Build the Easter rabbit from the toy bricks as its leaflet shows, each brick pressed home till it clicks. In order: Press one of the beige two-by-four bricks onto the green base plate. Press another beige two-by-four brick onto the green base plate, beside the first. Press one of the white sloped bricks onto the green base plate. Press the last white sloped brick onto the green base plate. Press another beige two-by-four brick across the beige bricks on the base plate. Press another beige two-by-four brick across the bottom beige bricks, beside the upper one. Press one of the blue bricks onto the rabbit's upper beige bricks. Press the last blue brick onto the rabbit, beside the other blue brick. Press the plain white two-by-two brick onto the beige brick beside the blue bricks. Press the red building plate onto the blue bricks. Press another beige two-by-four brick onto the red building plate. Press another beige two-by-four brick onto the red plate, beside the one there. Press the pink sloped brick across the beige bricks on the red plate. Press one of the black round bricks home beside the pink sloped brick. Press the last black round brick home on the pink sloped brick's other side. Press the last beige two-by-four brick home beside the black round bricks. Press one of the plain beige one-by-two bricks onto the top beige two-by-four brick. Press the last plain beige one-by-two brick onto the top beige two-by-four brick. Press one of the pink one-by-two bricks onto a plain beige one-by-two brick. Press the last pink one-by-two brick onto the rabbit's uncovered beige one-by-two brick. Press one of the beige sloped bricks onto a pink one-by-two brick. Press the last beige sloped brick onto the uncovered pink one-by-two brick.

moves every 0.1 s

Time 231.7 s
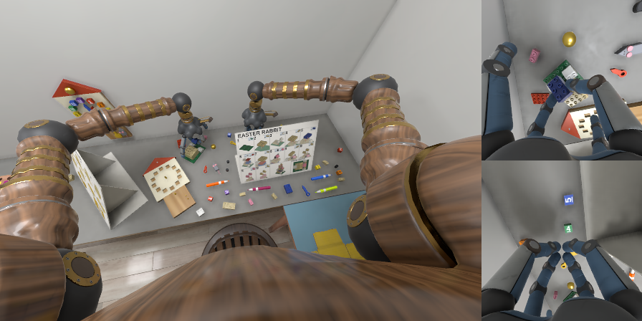C561 R518689402501600500429500429013t500484679i516500679m500516678r484500678e603583354 L434691387496600502591505459027t500524678i616500677m500476679r384500676e369591311

R519499503 L529493485500485498500e509507505
R515499502 L531497484499484498500e510509505
R510499501500500500500 L530502483499484498500e512513505
L529506484499484498500e513514505
L524512487499485498500e512515503
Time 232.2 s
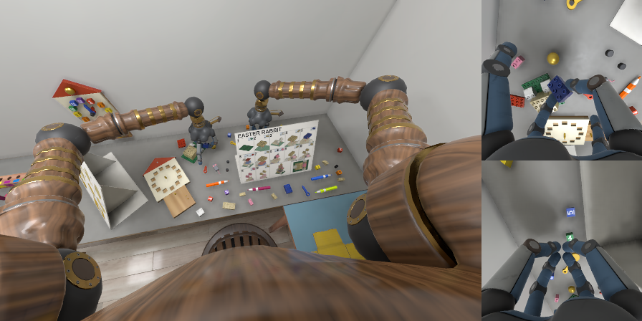C561 R524689403500600500429500429013t500484679i516500679m500516678r484500678e608583352 L449691379499600501599502486027t500524678i616500677m500476679r384500676e373596313

L516518491500488499500
L508520494500491499500
L502519497500495499500
L499516499
L499512499
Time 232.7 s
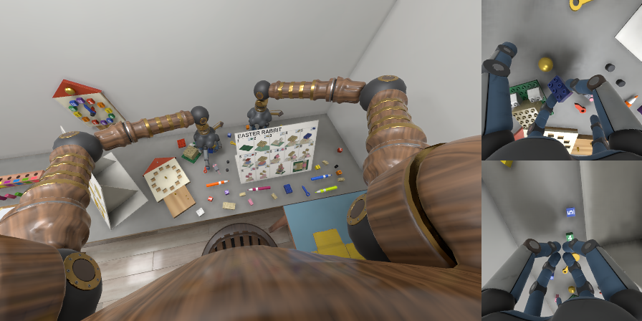C561 R524689403500600500429500429013t500484679i516500679m500516678r484500678e608583352 L454702377500600500600500501027t500524678i616500677m500476679r384500676e377604312

L500508499
L500506499e504502502
L500505498e503501502
L499503495
L499503493
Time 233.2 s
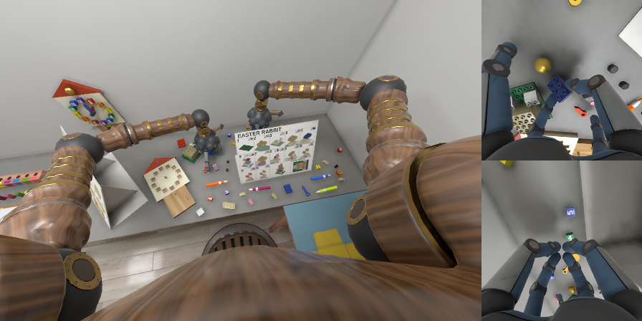C561 R524689403500600500429500429013t500484679i516500679m500516678r484500678e608583352 L454706376500600500600500501027t500523678i616500677m500476679r384500676e377605312

L500504494
L500504494
L500505494
L500505494
L500505495
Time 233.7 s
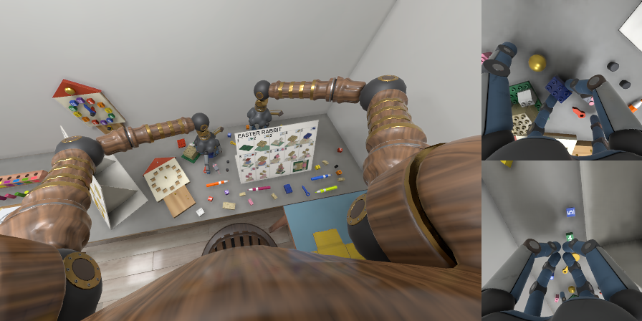C561 R524689403500600500429500429013t500484679i516500679m500516678r484500678e608583352 L454708374500600500600500501027t500523678i616500677m501476679r384500676e376607310

L500505496
L500504497
L500503498
hold
hold
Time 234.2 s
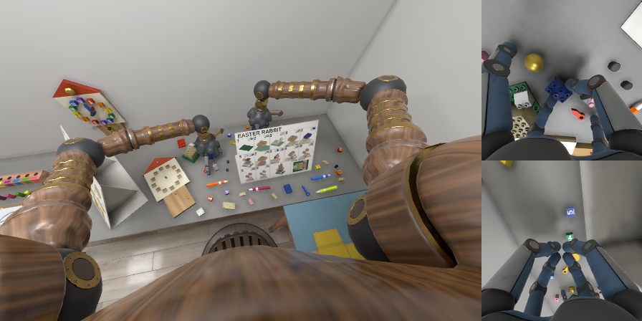C561 R524689403500600500429500429013t500484679i516500679m500516678r484500678e608583352 L454710373500600500600500501027t500523678i616500677m500476679r384500676e376608310

L500500499
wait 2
Lt500498499m499505498
Lt500499500m500501500
Lt500501500m500499500
Lt500502500m500498500
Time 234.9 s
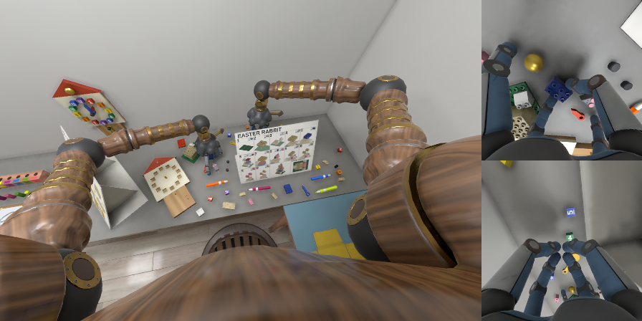C561 R524689403500600500429500429013t500484679i516500679m500516678r484500678e608583352 L454710373500600500600500500030t500524679i616500677m500475679r384500676e377608310

Lt500502500m500498500
Lt500503500i502500499m500496500r498500499
Lt500507500i514500493m500491500r487500493
Lt500506500i517500491m500490500r483500491
Li517500490m500495500r479500487
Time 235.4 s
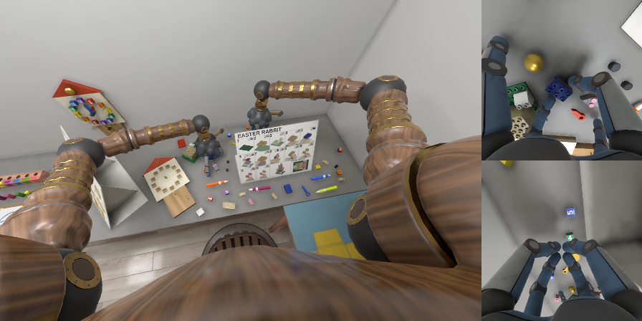C561 R524689403500600500429500429013t500484679i516500679m500516678r484500678e608583352 L454710373500600500600500500045t500532679i629500670m500467679r370500669e377608310

Li516500489m500499500r484500489
L499498499500497500500i513500490m500502500r489500492
L498495499500494500500i509500493r493500494e500499501
L499495499500494500500e500498501
L499497499i503500497r497500498
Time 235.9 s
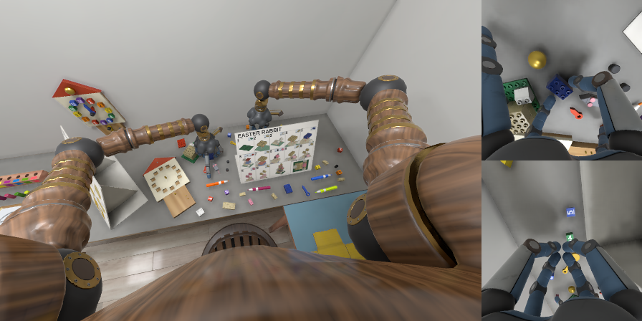C561 R524689403500600500429500429013t500484679i516500679m500516678r484500678e608583352 L454709372500600500600500507045t500532679i644500659m500468679r356500659e376608309

L500499499500499500500
hold
L500499499
hold
hold
hold
hold
L499499499
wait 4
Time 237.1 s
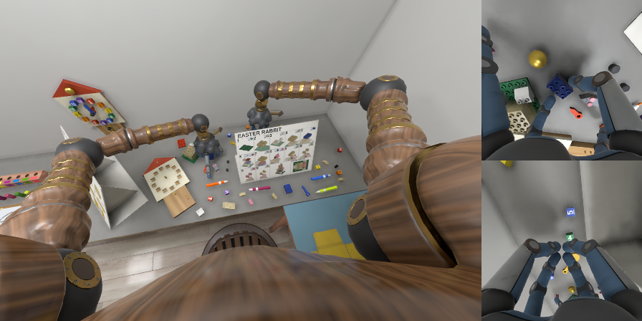C561 R524689403500600500429500429013t500484679i516500679m500516678r484500678e608583352 L454709372500600500600500508045t500532679i646500658m500468679r354500658e376608309

L501499500500499500500t500498500m500503500
Lt500492500m500508500
Lt500489500m500512500
Lm500508500
Lt500493497i498500502m500511495r501500501
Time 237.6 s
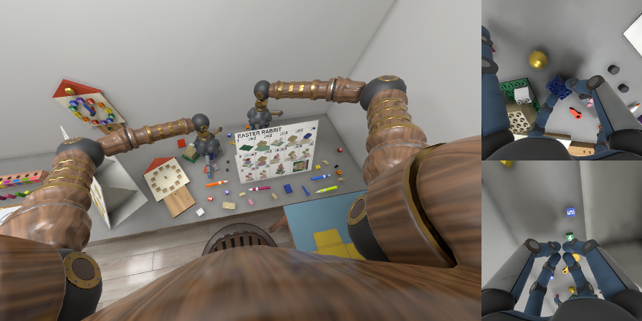C561 R524689403500600500429500429013t500484679i516500679m500516678r484500678e608583352 L454708373500600500600500509028t500523679i646500658m500476680r355500658e376608310

Lt500484490i493500506m500525484r504500503
Lt500475483i492500506m500537473r508500506
Lt500474483i492500506m500537473r508500506
L500500499t500474483i492500506m500537474r508500506
L500501499i492500505r508500506
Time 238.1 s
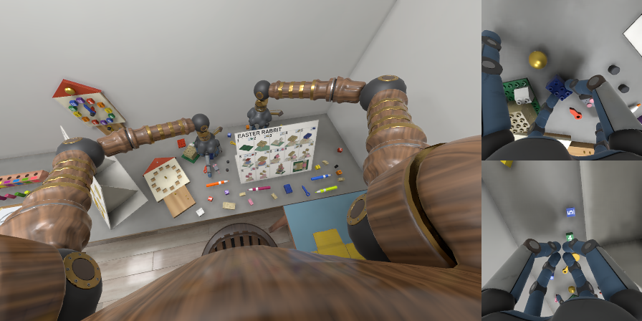C561 R524689403500600500429500429013t500484679i516500679m500516678r484500678e608583352 L454709373500600500600500509024t500522678i634500667m500478678r365500666e376608310

L500502499i492500505r508500505
Li492500505r508500505
Li492500505r508500505
Li491500505r508500505
Li491500504r508500504
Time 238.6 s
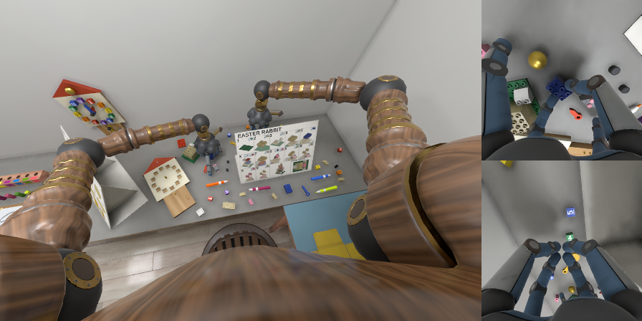C561 R524689403500600500429500429013t500484679i516500679m500516678r484500678e608583352 L454709373500600500600500509024t500522677i621500674m500478678r377500674e376608310

Li493500503
hold
Lr504500501
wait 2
L500499499
L500497499
L499490499
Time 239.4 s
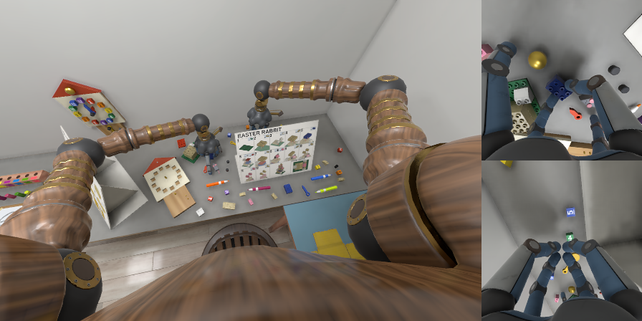C561 R524689403500600500429500429013t500484679i516500679m500516678r484500678e608583352 L454709373500600500600500509024t500522677i616500676m500478678r385500677e376608310

L499483499
L499476499500501500500e496487504
L499471499500503500500e495483505
L492467502500509500500e492480503
L483468505500514500500e489478501
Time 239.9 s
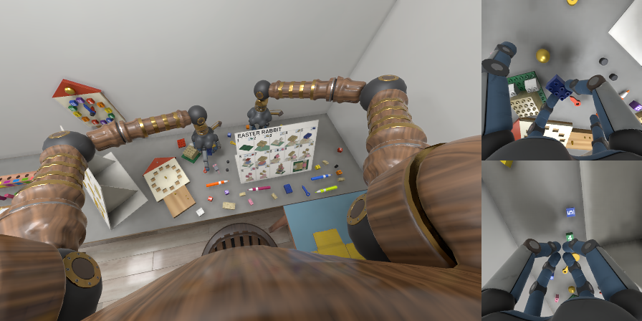C561 R524688403500600500429500429013t500484679i516500679m500516678r484500678e608583352 L453695373500600500600500502024t500522677i616500676m500478678r385500677e372600310

L473476508499517500500e487479498
L466485510499518501500e487484495
L463492512499517501500e488487494
L464497512499516500500e490490494
L466500511500515500500e492493495
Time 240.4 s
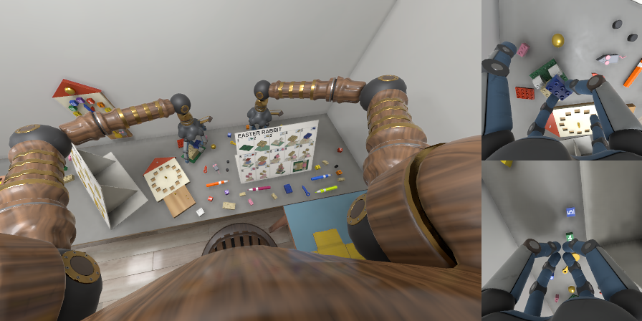C561 R524689403501600500429500429013t500484679i516500679m500516678r484500678e608583352 L435688379499600499595500469024t500522677i616500676m500478678r385500677e365591307

L470502509500513501500
L476505507500508501500
L483508505500504500500
L491511502500502500500
L497511500
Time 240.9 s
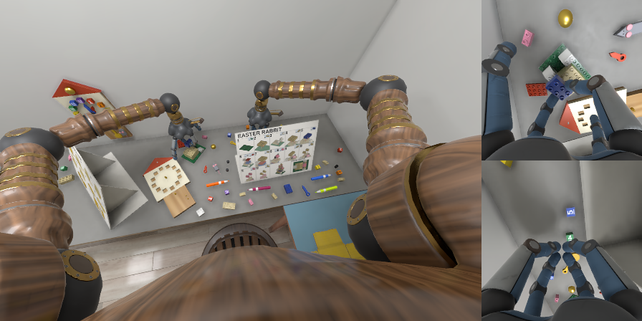C561 R524689403501600500429500429013t500484679i516500679m500516678r484500678e608583352 L423691383499600499590500456024t500522677i616500676m500478678r385500677e362591304

L501507499
hold
L500499499
hold
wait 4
L500502498501501499500
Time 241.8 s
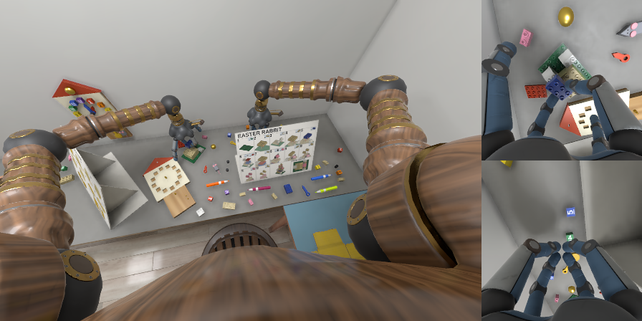C561 R524689403501600500429500429013t500484679i516500679m500516678r484500678e608583352 L423693383499600499590501456024t500522677i616500676m500478678r385500677e362592304

L499505498502501498500
L499505498
L500504498e502502501
L501503499e503500503
L501502500
